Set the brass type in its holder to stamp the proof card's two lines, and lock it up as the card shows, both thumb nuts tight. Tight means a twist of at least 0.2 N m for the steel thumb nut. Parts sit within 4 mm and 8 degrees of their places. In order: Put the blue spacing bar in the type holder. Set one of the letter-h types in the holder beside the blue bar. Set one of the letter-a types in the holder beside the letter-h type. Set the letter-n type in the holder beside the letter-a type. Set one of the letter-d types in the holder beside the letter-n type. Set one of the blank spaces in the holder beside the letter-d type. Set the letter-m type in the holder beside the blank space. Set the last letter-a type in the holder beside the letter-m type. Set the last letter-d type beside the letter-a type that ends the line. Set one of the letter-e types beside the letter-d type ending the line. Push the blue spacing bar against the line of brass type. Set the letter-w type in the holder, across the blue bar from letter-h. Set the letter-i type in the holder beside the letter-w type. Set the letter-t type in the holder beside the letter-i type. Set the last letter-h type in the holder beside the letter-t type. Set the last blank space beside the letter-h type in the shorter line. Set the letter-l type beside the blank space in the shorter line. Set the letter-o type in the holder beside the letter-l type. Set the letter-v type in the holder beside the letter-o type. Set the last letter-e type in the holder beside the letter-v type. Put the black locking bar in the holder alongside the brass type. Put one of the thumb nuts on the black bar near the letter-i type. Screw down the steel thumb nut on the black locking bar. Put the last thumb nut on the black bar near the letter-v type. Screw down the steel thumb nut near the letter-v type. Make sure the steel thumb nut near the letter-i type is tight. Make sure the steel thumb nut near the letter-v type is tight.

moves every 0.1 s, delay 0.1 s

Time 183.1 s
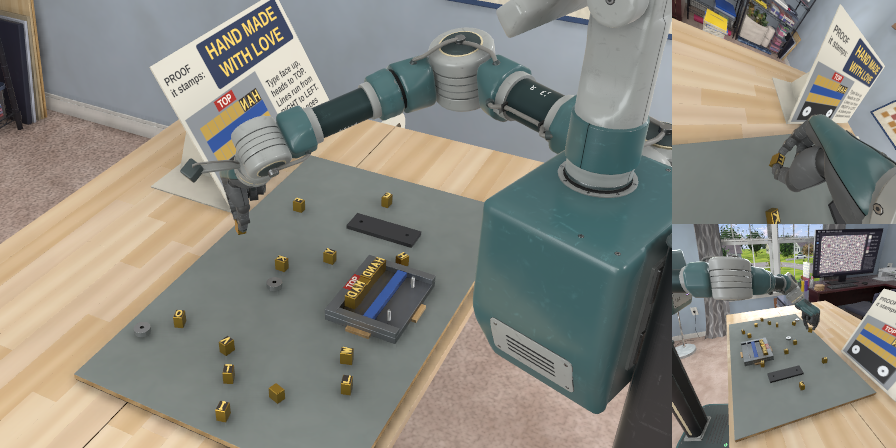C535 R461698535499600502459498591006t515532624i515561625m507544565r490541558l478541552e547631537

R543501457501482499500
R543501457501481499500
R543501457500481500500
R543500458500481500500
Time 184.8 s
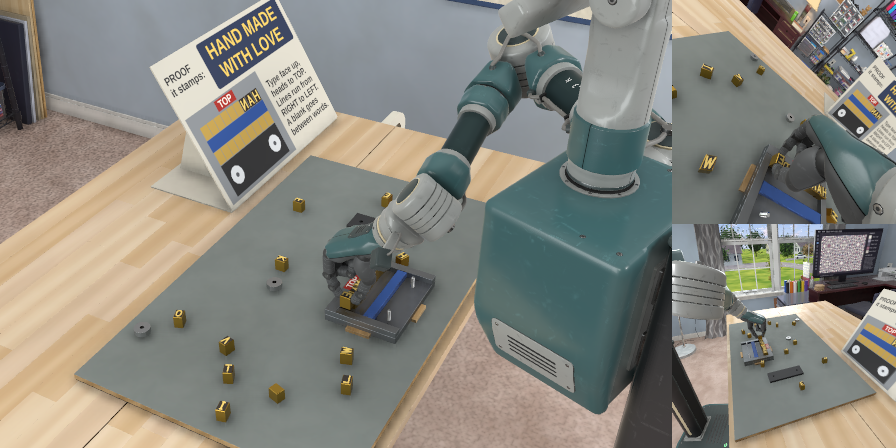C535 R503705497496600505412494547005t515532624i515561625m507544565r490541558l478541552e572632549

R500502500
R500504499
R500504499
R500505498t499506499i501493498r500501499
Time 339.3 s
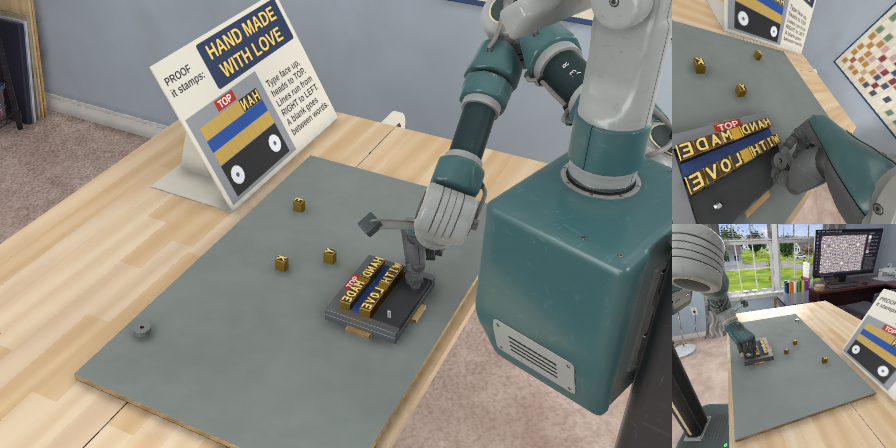C535 R530709513499600503500497600011t514527624i515563625m506544574r491540565l479539559e566619545

R499500499500563500500t503515496i502488496m500500497r500500497l501501497e489513497
R500500499500562500500t504514497i502487496m500500497
R499499499500549500500t502507499i501493499m500500499r500500499l500500499
R499499499499527500500t500499500i500499500m500500502r500500502l500499501
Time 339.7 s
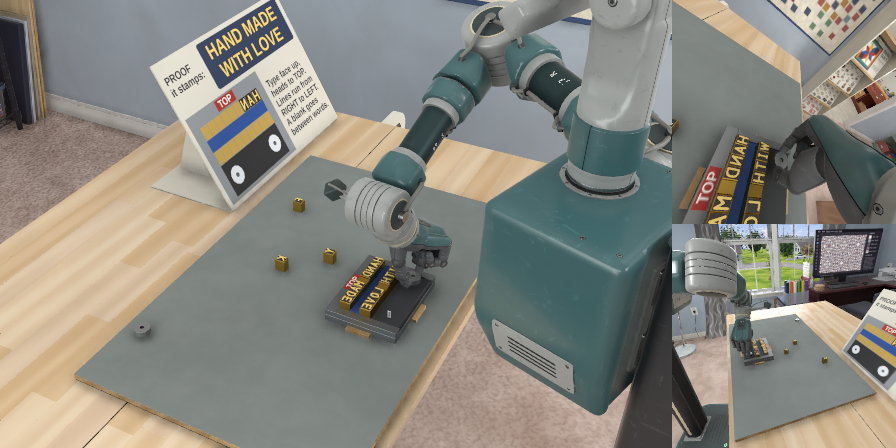C535 R529709513501600502576497565009t513530624i516563625m506544570r491540562l479540556e561625544

R500499499500496500500t500498500i500500499m500500502
R500500499500466500500t501498500i500501500e496489497
R500500498501446500500t501498500i500502500l500500501
R500499498501439500500t500498500
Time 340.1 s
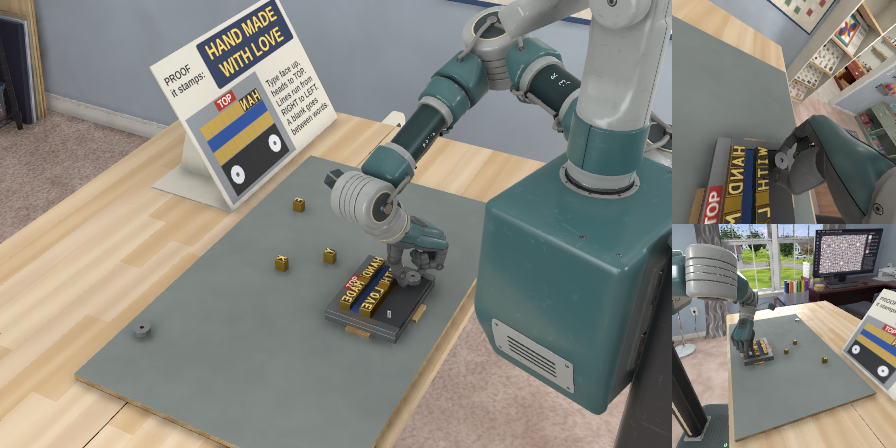C535 R529709513502600502583498556012t513527624i516564625m507544571r491540563l479539556e561625544

R501499498500451500500
R501499498500474500500i500502500m500500501
Rt501500500m500500502r500500501l500500501
Rt501499500i499502500r499500502l500500502
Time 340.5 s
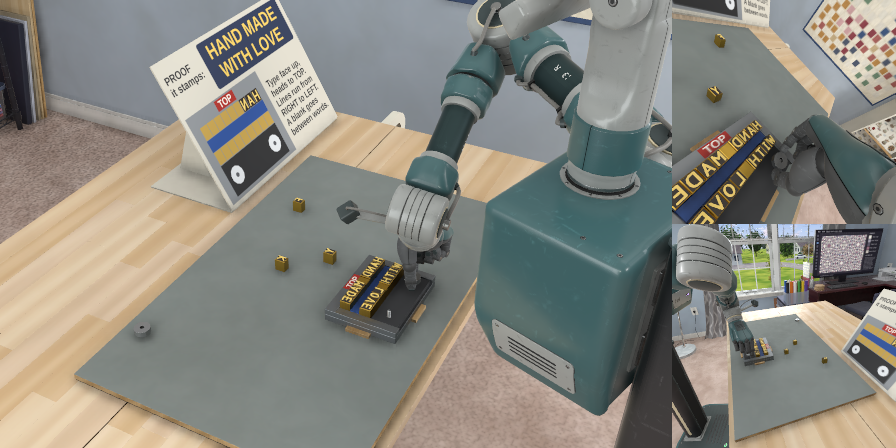C535 R530709513500600503523497597015t513525624i516566625m507544571r491540563l479539557e563620544

Rm500500502
Rt501499500
Ri500501500r500500501
R501500500
hold
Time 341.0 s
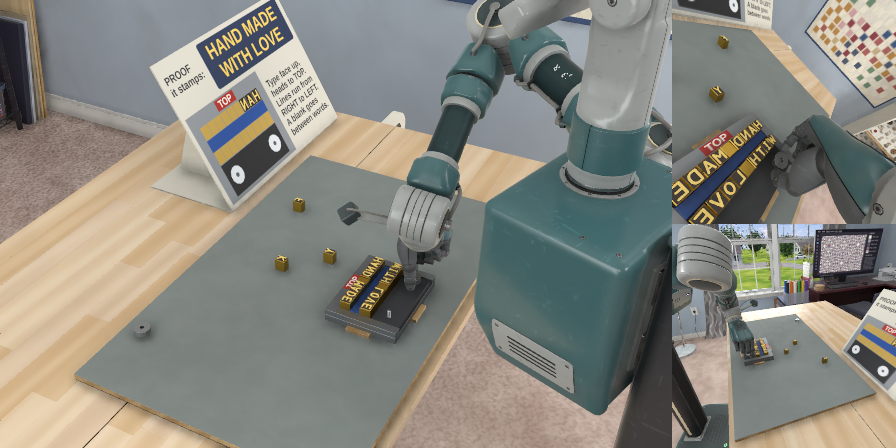C535 R529709512500600503522497597016t514525624i515569625m507544574r490540566l479539559e562620544

hold
hold
R500499498501476500500e508490501
R500499497501456500500t501502501i500497500
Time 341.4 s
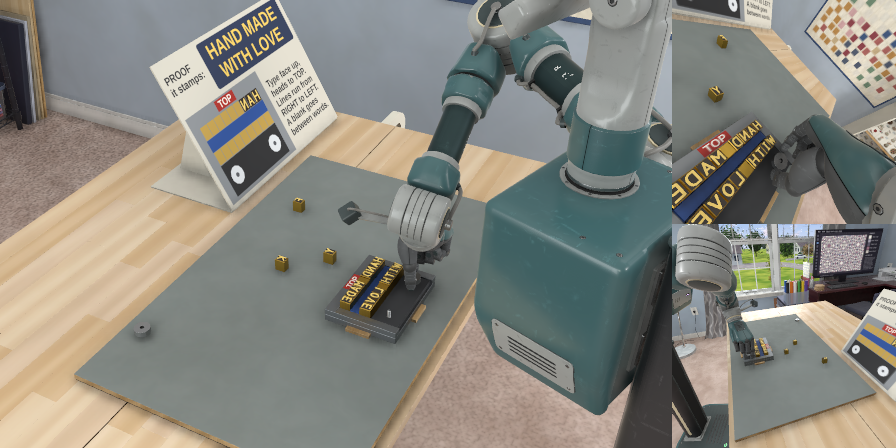C535 R530709513500600503522497597017t515525624i515569625m507544574r490540566l479539559e563620544

R502499496500463500500t501504501i500495500
R501499498500484500500t500504500i500495500
Rt500506500i500495500
R499500498500503500500t500503499i500497499
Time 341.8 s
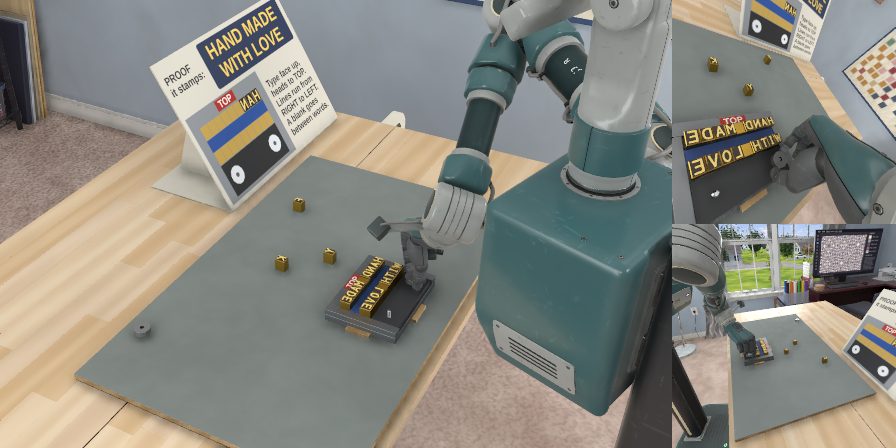C535 R530708512498600503479497598013t515527625i515566626m507544574r490540566l479539559e568615545

R499500498500524500500t501509498i501493498m500500499r500501499l500500499e487507498
R500500499500547500500t502514496i502488496m500500497r500500497l501500497
R499500499500560500500t502516496i502486496
R499500499500562500500t503515496m500500497r500500497e490522499
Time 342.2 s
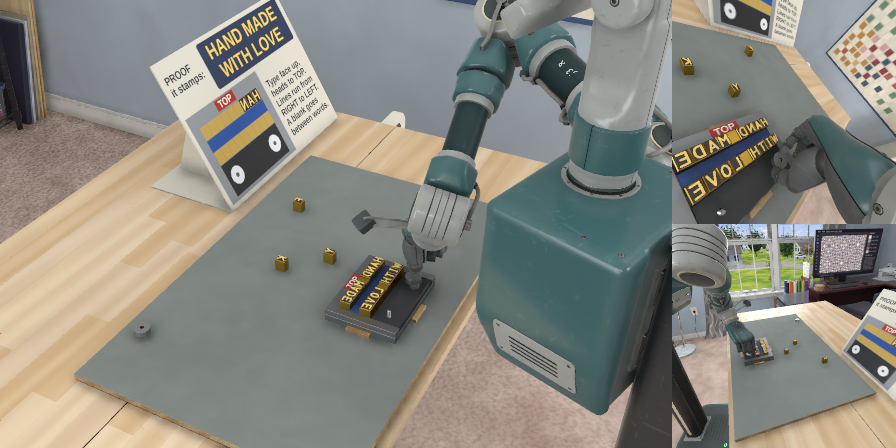C535 R530709512499600503510497599010t514529624i515564625m507544573r490540565l479539558e563618544

R500499499500562500500m500500497r500500497l501501497e494515499
R500499499500559500500t504511497i502490497r500500498l500500498e496502498
R500499499500539500500t501504499i500497499m500500501r500500501l500500501
R500499498500513500500t500499500i500501500
